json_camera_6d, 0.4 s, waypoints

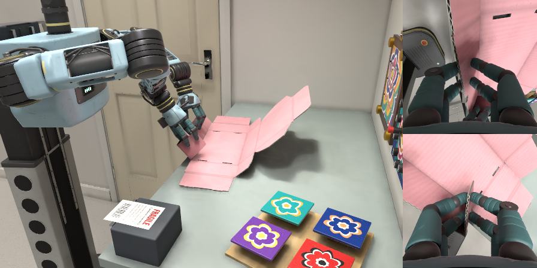R -34 22 1067, 54 79 29, 37 9 -93, 0, tips 18 -8 127, 19 7 127, -19 4 126, -19 -10 129. L -23 -22 1212, 27 96 11, 88 -20 -42, 0, tips 19 7 129, 19 -6 130, -19 -8 130, -19 6 129. Base. Camera 517, -5 -91 -40
{"right": {"position": [-0.034, 0.022, 1.067], "rotation": [0.756, -0.609, 0.240, 0.366, 0.088, -0.927], "gripper": 0.000, "thumb": [0.018, -0.008, 0.127], "index": [0.019, 0.007, 0.127], "middle": [-0.019, 0.004, 0.126], "ring": [-0.019, -0.010, 0.129]}, "left": {"position": [-0.023, -0.022, 1.212], "rotation": [0.382, -0.208, 0.901, 0.884, -0.201, -0.421], "gripper": 0.000, "thumb": [0.019, 0.007, 0.129], "index": [0.019, -0.006, 0.130], "middle": [-0.019, -0.008, 0.130], "ring": [-0.019, 0.006, 0.129]}, "base": [0.000, 0.000, 0.000]}

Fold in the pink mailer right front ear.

{"right": {"position": [-0.035, 0.025, 1.061], "rotation": [0.833, -0.553, 0.024, 0.163, 0.203, -0.965], "gripper": 0.000, "thumb": [0.018, -0.007, 0.127], "index": [0.019, 0.004, 0.126], "middle": [-0.019, 0.002, 0.126], "ring": [-0.019, -0.005, 0.127]}, "left": {"position": [-0.023, -0.023, 1.210], "rotation": [0.385, -0.199, 0.901, 0.884, -0.199, -0.422], "gripper": 0.000, "thumb": [0.019, -0.001, 0.125], "index": [0.019, 0.013, 0.118], "middle": [-0.019, 0.015, 0.117], "ring": [-0.019, -0.011, 0.120]}, "base": [0.000, 0.000, 0.000]}
